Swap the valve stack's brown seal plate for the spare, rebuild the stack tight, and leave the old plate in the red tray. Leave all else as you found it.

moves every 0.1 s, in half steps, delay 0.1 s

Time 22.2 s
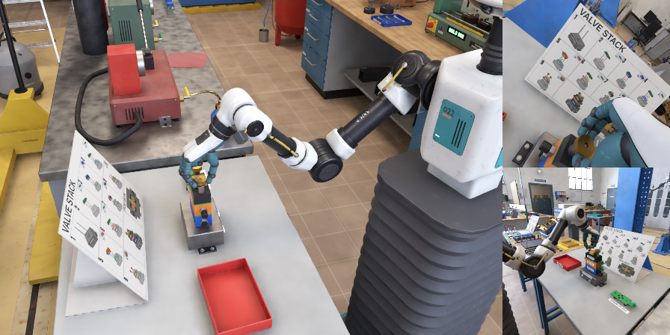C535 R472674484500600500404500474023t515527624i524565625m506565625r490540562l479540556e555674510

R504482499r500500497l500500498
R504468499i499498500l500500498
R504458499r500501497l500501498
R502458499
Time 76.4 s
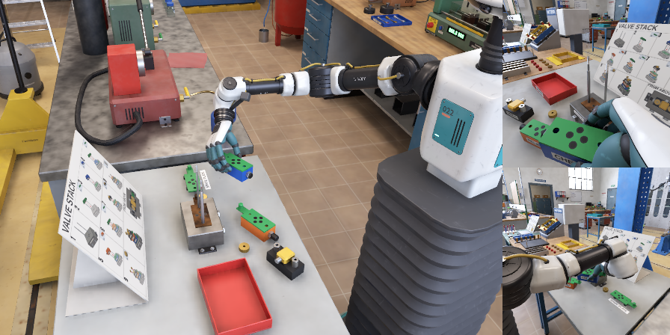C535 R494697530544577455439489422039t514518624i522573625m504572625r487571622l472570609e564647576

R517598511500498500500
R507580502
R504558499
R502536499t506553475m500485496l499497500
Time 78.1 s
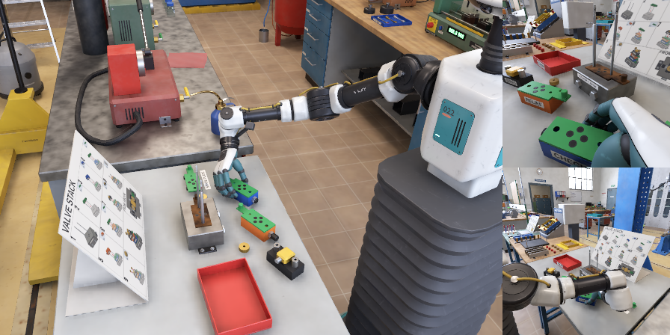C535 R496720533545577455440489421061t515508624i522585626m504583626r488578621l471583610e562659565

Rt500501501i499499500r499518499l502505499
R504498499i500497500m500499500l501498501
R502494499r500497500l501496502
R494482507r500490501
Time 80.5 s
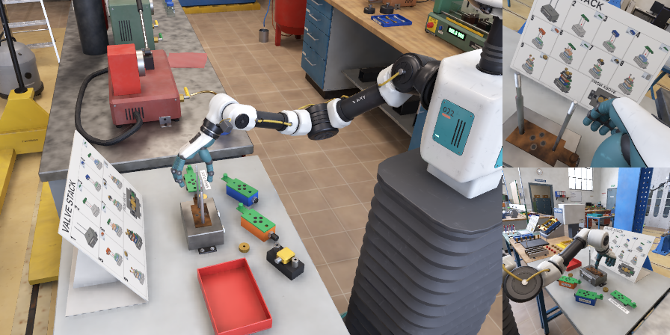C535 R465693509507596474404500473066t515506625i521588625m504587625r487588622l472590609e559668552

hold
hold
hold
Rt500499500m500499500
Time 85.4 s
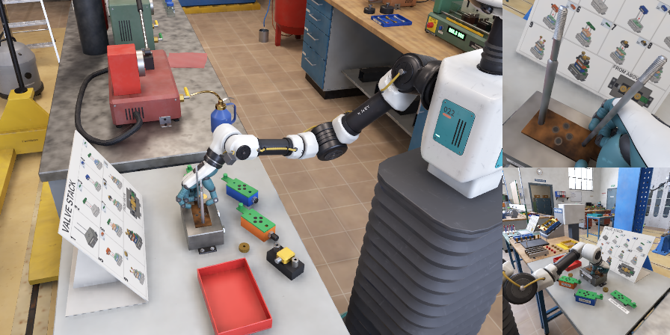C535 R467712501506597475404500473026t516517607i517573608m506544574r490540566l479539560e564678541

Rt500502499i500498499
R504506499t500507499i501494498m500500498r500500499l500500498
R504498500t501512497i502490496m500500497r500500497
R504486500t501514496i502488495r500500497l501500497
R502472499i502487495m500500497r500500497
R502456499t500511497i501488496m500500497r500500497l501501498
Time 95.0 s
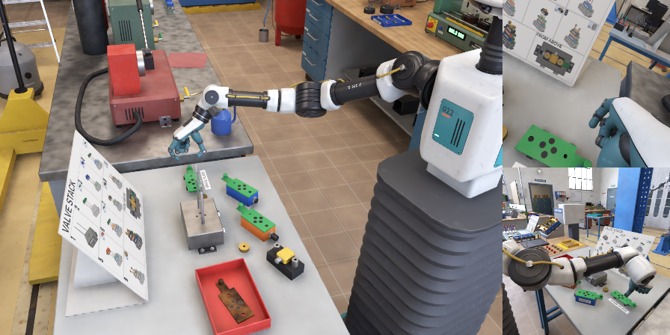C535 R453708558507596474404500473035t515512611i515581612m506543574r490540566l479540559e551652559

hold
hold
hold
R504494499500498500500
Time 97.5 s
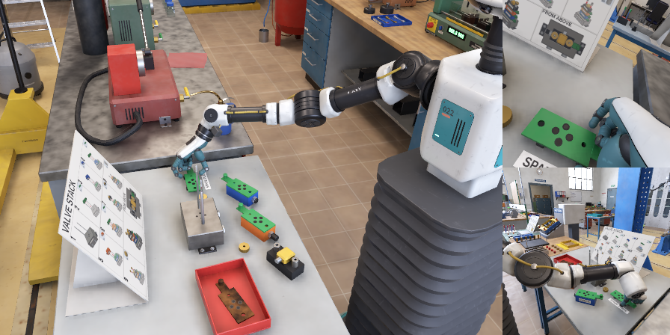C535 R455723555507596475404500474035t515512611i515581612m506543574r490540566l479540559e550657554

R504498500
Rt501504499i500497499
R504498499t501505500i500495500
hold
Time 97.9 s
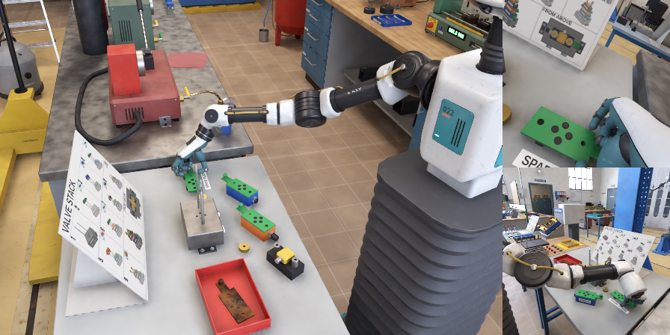C535 R455723555507597476404500474026t516518607i516575608m506543574r490540566l479540559e550657554

Rt500499500i500498500
R506496498t500503499i501496498m500500499r500500499l500500499
R506486498t500508498i501491497m500500497r500500497l500500497
R506470498t501513497i502488496
R506446498m500500497r500500497
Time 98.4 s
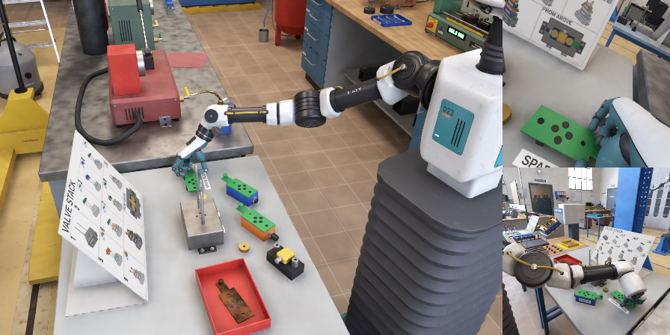C535 R456723555507597476404500474025t516518607i516574608m506543572r490540564l479540558e551657555

R506426498t501514496m500500497r500500497l501501498
R506402498m500500497l501501498
R505384496m500500497r500500497l501501498
R506374487t500513496i502487495m500500497r500501497l500500498
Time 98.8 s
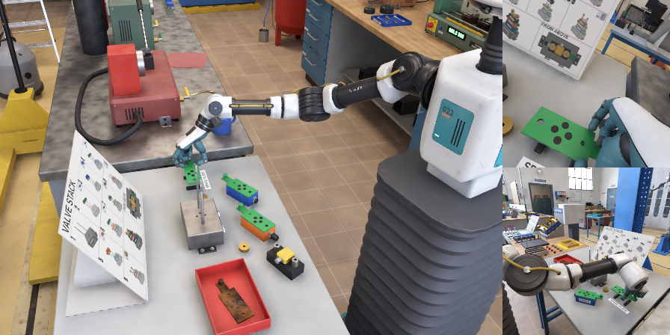C535 R456709555507597476404500474025t517519607i516574608m506544569r490540561l479540555e556654564

R510374475
R513382455m500500497r500501497l500500498
R518394435
R521406415
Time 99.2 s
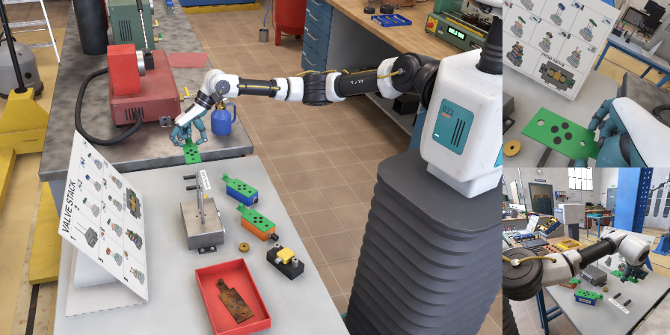C535 R457687549506597476404500474025t517519607i516574608m506544565r490541558l479541553e558646572

R524418405m500501498r500501499l500501498
R523430397
R525440392
R526456383r499501499
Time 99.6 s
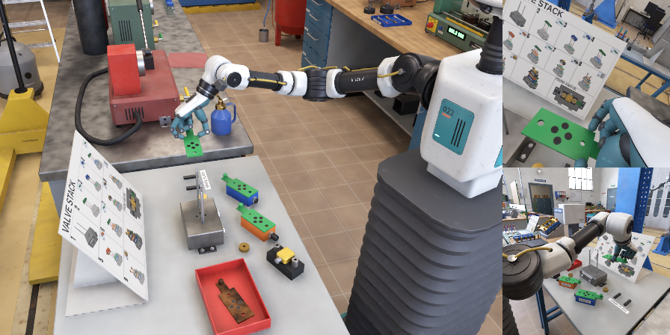C535 R461672532506597476404500474025t517519607i516574608m506544563r490542556l478542551e556648569

R527472381
R527486379
R526494388
R519508416
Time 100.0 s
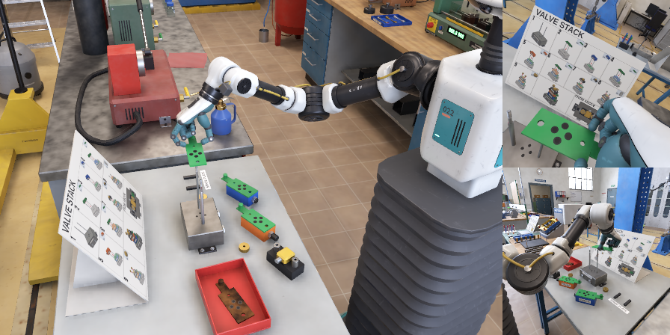C535 R466668510506597476404500474025t517519607i516574608m506545563r490543556l478542551e552661552

R513518450
R507516480
hold
hold
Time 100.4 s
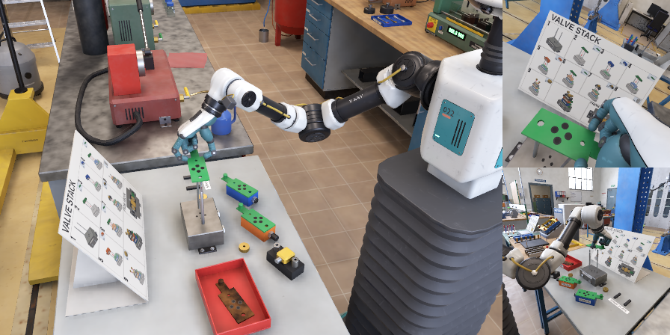C535 R468671501507597476404500474025t517519607i516574608m506545563r490543556l478542551e552665545

hold
hold
hold
hold
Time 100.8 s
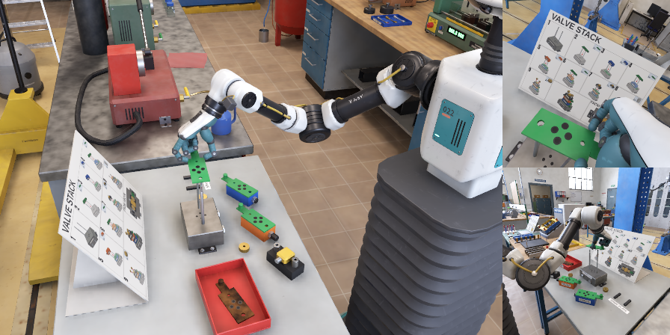C535 R468671501507597476404500474025t517519607i516574608m506545563r490543556l478542551e552665545

R502498499
hold
hold
R501496497
hold
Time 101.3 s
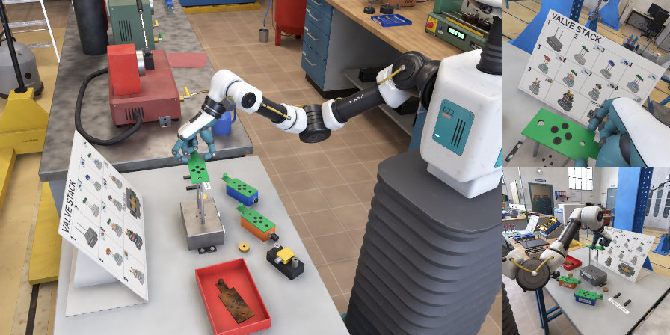C535 R467671501507597476404500474025t517519607i516574608m506545563r490543556l478542551e552665545

hold
R503496501499498498500
R501500502499496496500
R501504502
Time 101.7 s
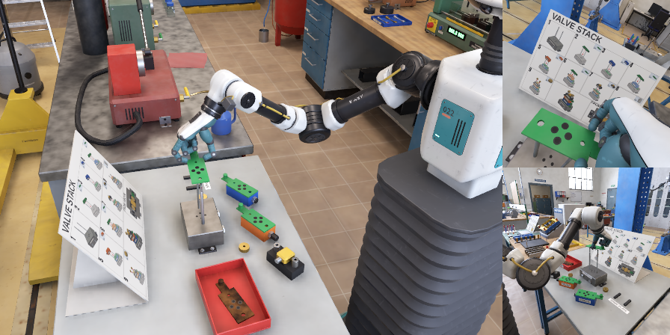C535 R467672501508597475404501472025t517519607i516574608m506545563r490543556l478542551e552665545

R502510499
R504512499
R504512499
R504508499
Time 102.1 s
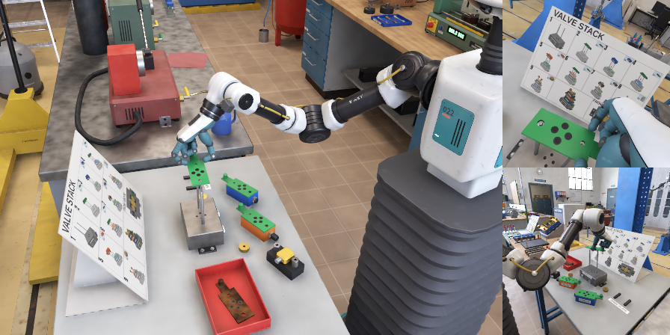C535 R467674501509596475404501472025t517519607i516574608m506545563r490543556l478542551e553665545

hold
hold
hold
hold
R502516499
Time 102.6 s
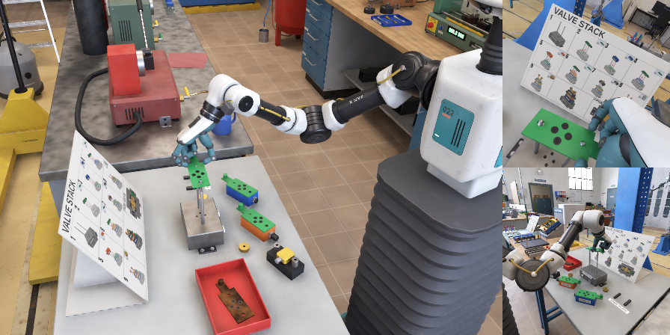C535 R467675501509596475404502472025t517519607i516574608m506545563r490543556l478542551e553666545

R502536499
R502536499
hold
hold
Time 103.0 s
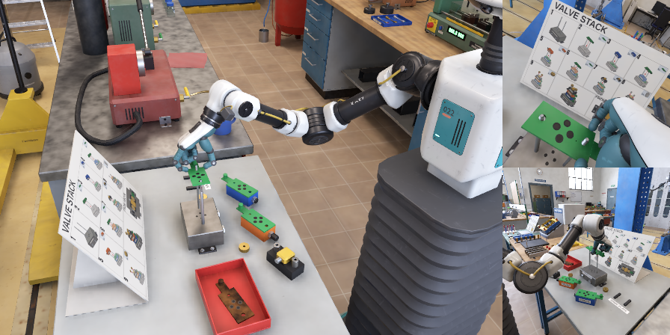C535 R467680501509596475404502472026t517519607i516574608m506545563r490543556l478542551e555668545

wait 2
R502498499
R502502499500498500500
R502506499
R502508499
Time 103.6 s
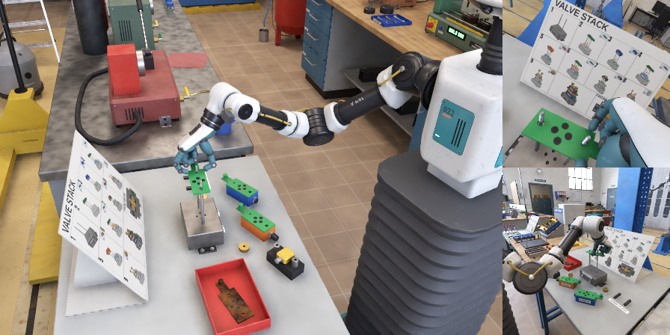C535 R467681501509596475404502471026t517519608i516574608m506545563r490543556l478542551e555668545

R502508499
R503510497
hold
hold
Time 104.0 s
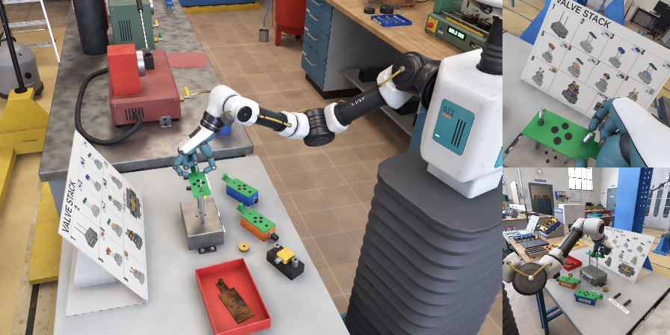C535 R467684501509596475404502471026t517519608i516574608m506545563r490543556l478542551e556669545

R502496499
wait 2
R503510497
R503526497
R503546497500502500500
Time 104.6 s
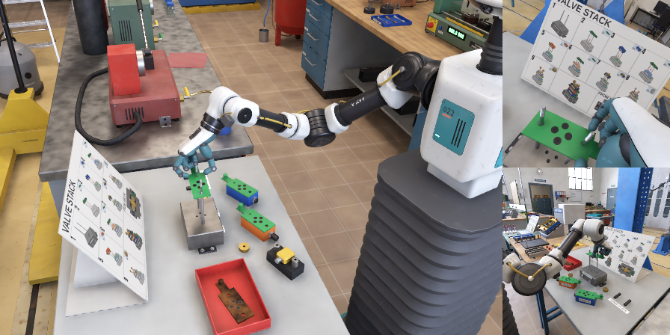C535 R467685501509596475404502471026t517519608i516574608m506545563r490543556l478542551e557670545

R501554497
R503562497
R503562497
R501564497
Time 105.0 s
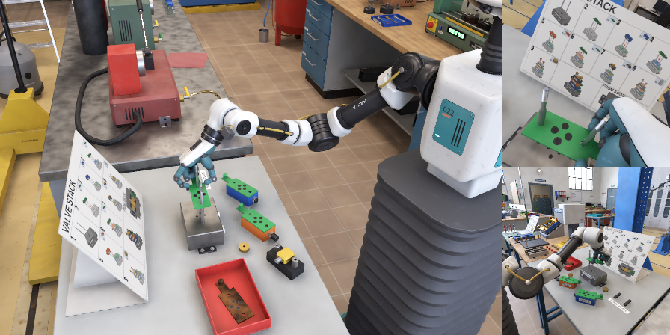C535 R467696501509596475404502472026t516519608i516574608m506545563r490543556l478542551e560673543

R501562497
R501550497
R502540499
R502530499
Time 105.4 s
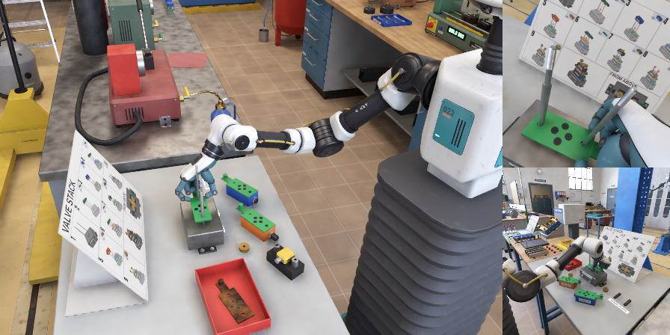C535 R467707501509596475404502472026t516519608i516574608m506545563r490543556l478542551e562676541

R502522499
hold
R502502499
hold
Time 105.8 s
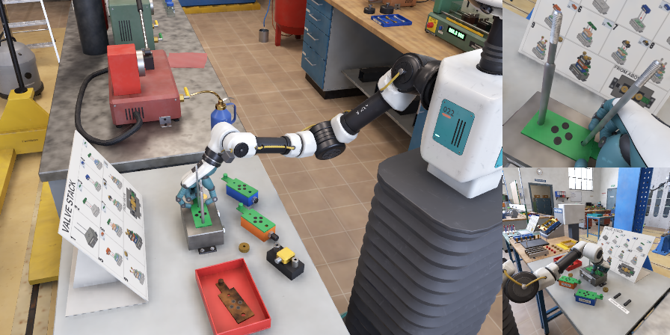C535 R467712501509596475404502472026t516519608i516574608m506545563r490543556l478542551e563677540

hold
R502494499t500507498i501494498
R502492499t499500500i500499500
Rt499498500i500502500
R500490500t499495503i499505500
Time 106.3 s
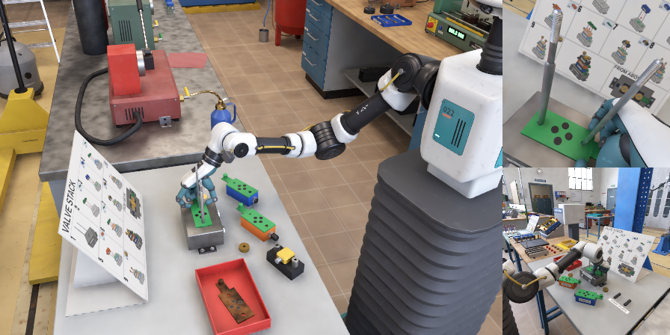C535 R467711501509596475404502472026t516518608i516574608m506545563r490543556l478542551e563677540

R501484502t499492506i499509506m500499503r500499502l500499501
R500474504t500495504m500500506r500498506l501498505
R499458509t500497502i499504504m500500506r500499504l500499504
R499442513m500500506r500499503l501498504
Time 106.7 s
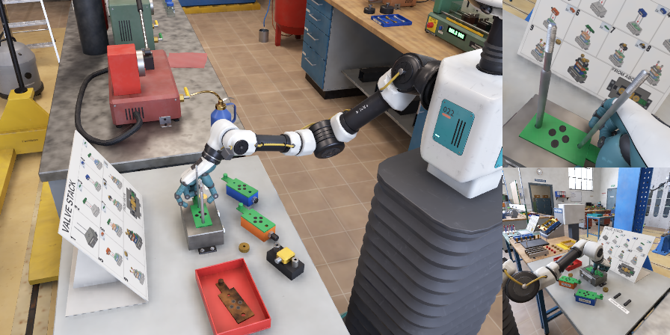C535 R467707502509596475404502472037t515511612i515583614m506544568r490541560l478540554e562675542

R502432523m500500505r500499505l500499504
R508432531500498500500m500499505l501499504
R518444547493488498500r500500504
R529460560485478495500l501500502
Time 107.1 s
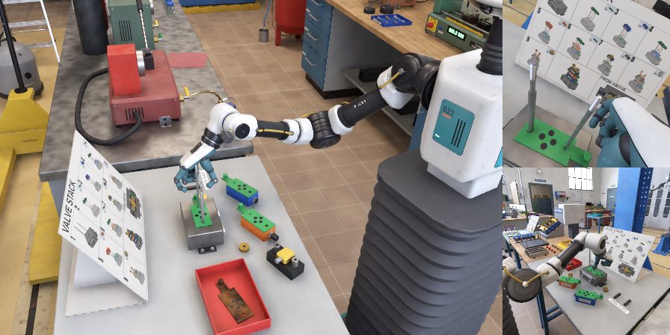C535 R467696507509596474405501470037t515511612i515583613m506543574r490540565l479539558e560669551

R541474574480472493500r500500501
R549482578478470493500
R549492578478468493500
R544500571478468493500
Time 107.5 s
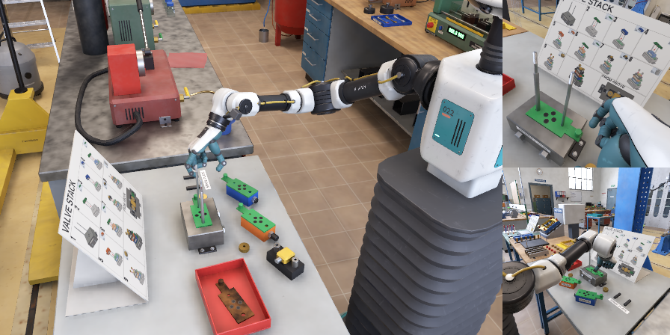C535 R476693521519592466412500452037t515511612i515582613m506543574r490540566l479539560e564651574

R537510563480468493500
R529518555480468493500
R525526550481466494500
R526532546481466494500
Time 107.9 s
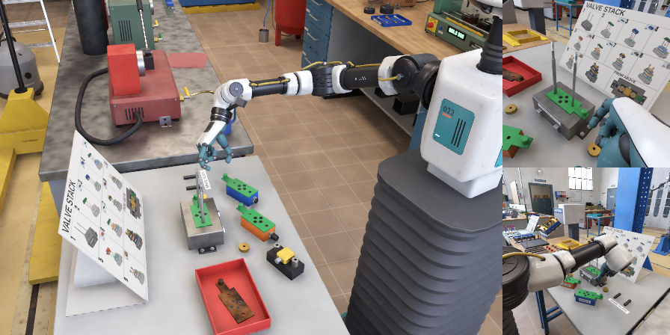C535 R482696532531586459424497435037t515511612i515583613m506543574r490540566l479539560e563645577

R525534544483468494500
R525532538483470494500
R520524529488474496500
R518516519490480497500
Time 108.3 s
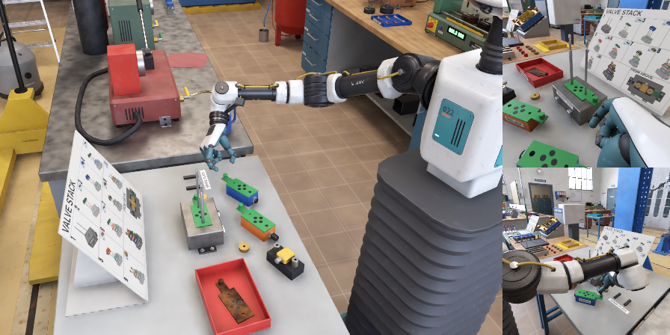C535 R486702540542580457438491422037t515511612i515583613m506543574r490540566l479539560e556651567

R512506508
hold
hold
hold
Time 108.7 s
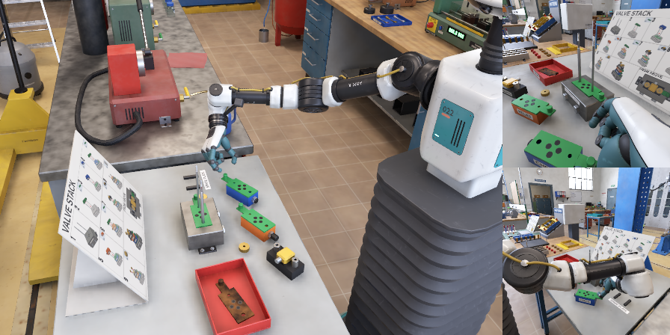C535 R487704541544579457441490420037t515511612i515583613m506543574r490540566l479539560e554651564

R504496499
Rt500500501i500501502m500500501
Rt501496506i501506507m500501512r500499505l500500501
Rt501488511i503515511m499510532r500501525l501498514
Rt500481510i504519509m498539547r497527550l499510538
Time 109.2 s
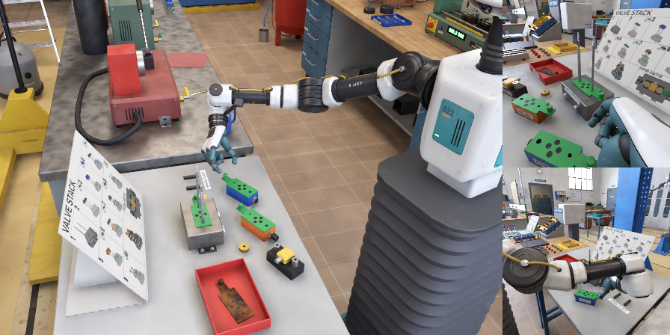C535 R487704541544579457441490420045t516507618i515590621m506543587r490538573l479538563e553651564

Rt501481505i506516504m498560538r497560550l493541547
Rt500488500i503507500m499546520r496560531l491562530
Rt499495499i502502499m500527502r501538508l494553508
Ri501501500m500512499r501517498l498530494
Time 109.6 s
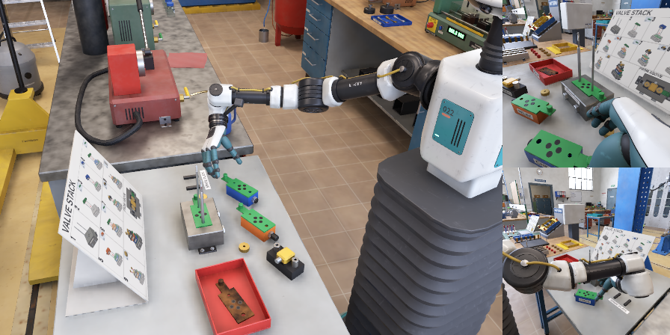C535 R487704541544579457441490420096t516488623i520606624m504599626r486598623l471592608e553651564

Rr501509498l501512495
Rr500507499
Rm500501500
R509504495t500511501i500488501m500488500r500488500l500491505
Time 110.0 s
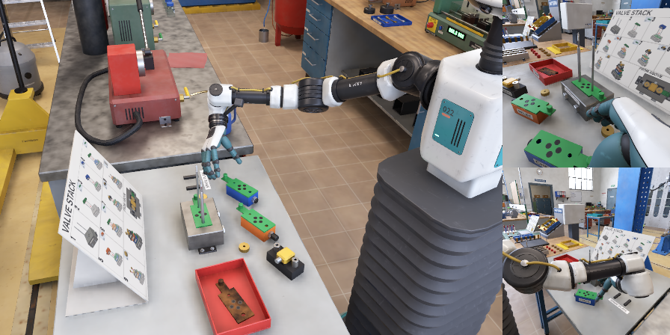C535 R487704541544579457441490420096t515488623i521605624m504606625r487607622l472603603e553651564

R517516489i500488501r500488500
R527530481502502499500t500515501i500487500m500488500r500489500l500490505
R531538475t500506500i500498500m500499500r500495500l500498501
R533542475t500516501i500493501m500495500r500493500l500497501
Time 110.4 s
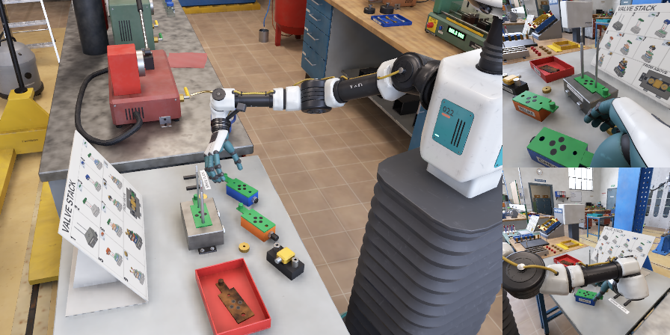C535 R490709538544579458440491420075t515502624i521591625m504594625r487594622l472592608e558653566

R532544473t500504500i500496500m500495500r500496500
R531542473i500497500m500495500r500496500
R527538475t500498499i500502499m500499500
R519526482t501520498i500492500m500494500
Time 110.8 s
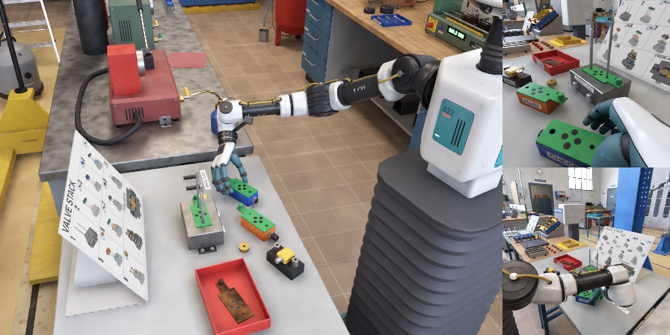C535 R496718534544579458440491420067t515507624i521588626m504590625r488589622l472590609e562658567

Rt500501500i500500499m500499500
R505500496t500496500i500499500m500498500
Rt500488500m500501500
Ri500501500
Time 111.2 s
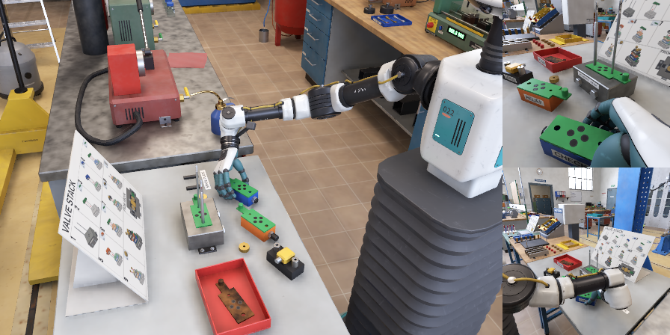C535 R497719533544579458440491420064t515508624i521587625m504587625r488588622l472590609e563658567

Rt500505500i500495500m500495500r500495500l500494500
Rt500506500
Ri500495500m500495500r500495500l500495500
Rt500504500i500495500m500495500r500495500l500495500
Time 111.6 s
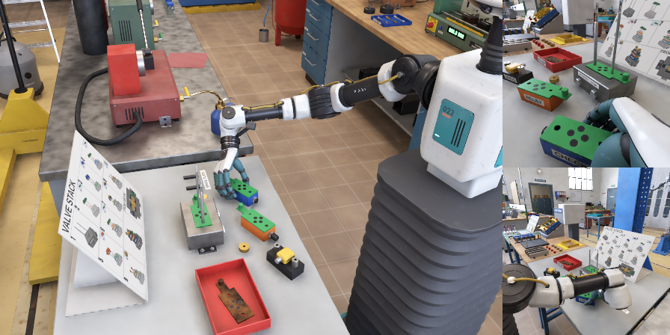C535 R497719533544579458440491420056t515512624i521582625m504583625r488584622l472584609e563658568

Rt500504500i500495500m500495500r500495500l500494500
Rt500504500i500495500m500495500r500495500
Rt500504500i500495500m500495500r500495500l500495500
Rt500504500i500499500m500495500r500495500l500495500
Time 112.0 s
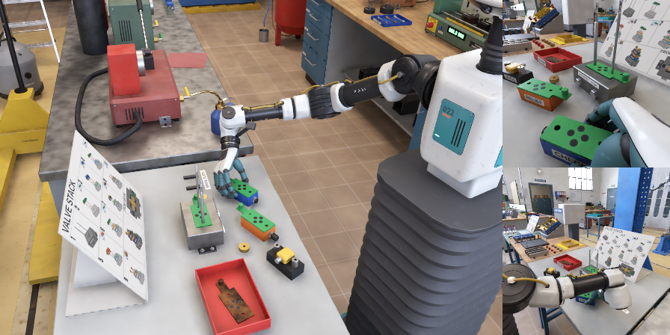C535 R497719533544579458440491420045t515517624i521577625m504576625r488577622l472577609e563658568

Rt500504500i500501500m500495500r500495500l500495500
Rt500499500i500501500m500498500r500495500l500495500
Rt501519496i500489498m500495498l500499500
Rt504539487i499478495m500490497
Rt506553475i499470491m500485494
Rt506550476r500492498
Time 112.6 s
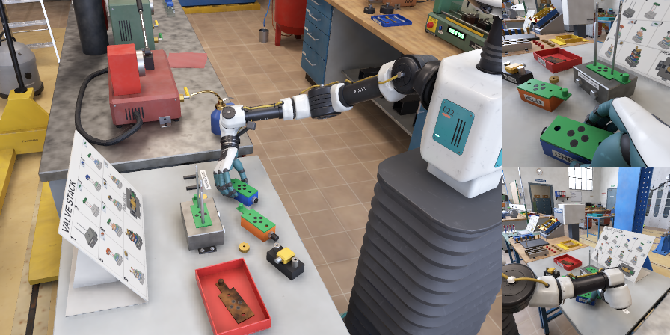C535 R497719533544579458440490420039t515521624i521576625m504575625r488574622l472573609e563658568

R504496499t506551475i500469490m501482494l500498500
R501486497499500498500i500468490m501481494l500497500
R501472497
R501458497499498498500l501497500
R502450499499496498500
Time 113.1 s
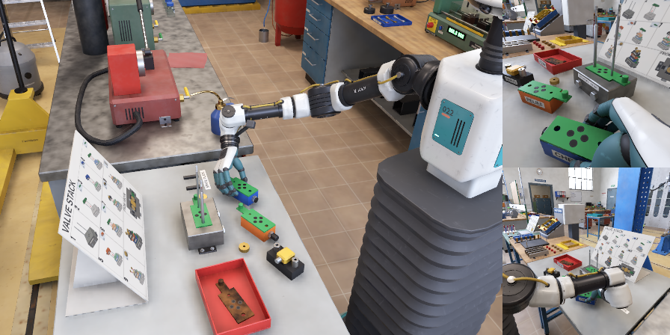C535 R497716533545579457441491420039t515520624i522575625m504574625r488572621l472571609e563657569

R502440499
R502432499499498498500
R502424499
R504422499
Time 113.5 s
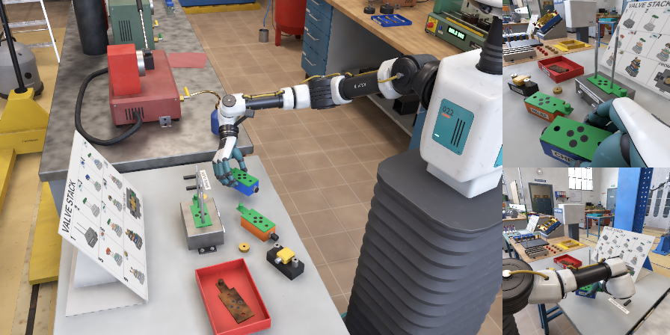C535 R497705533546578458442491419039t516520624i522575625m504574625r488572621l473571609e564651574

R504430499
R504446499
R504468499
hold
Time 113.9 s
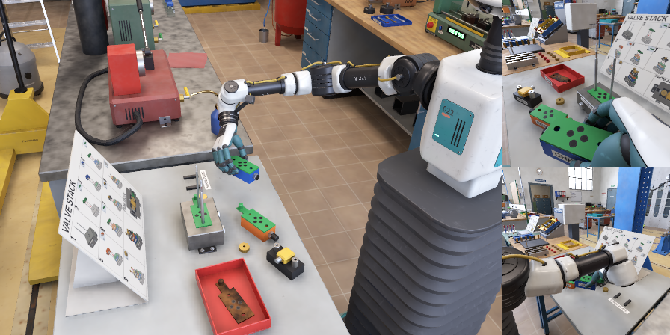C535 R497696533547578458442491419039t516520624i522575625m504574625r488572621l473571609e564643579

hold
hold
R493480492500502500500
R484464480500504500500
R470438466500506500500
